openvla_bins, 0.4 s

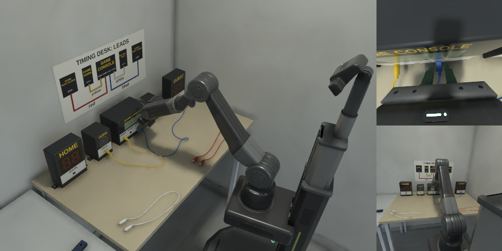R -259 12 1778, -45 51 73, 56 -47 68, 26. Base. Camera 1131, 4 -80 -60

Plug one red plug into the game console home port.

156 109 90 123 111 116 42 128 128 128
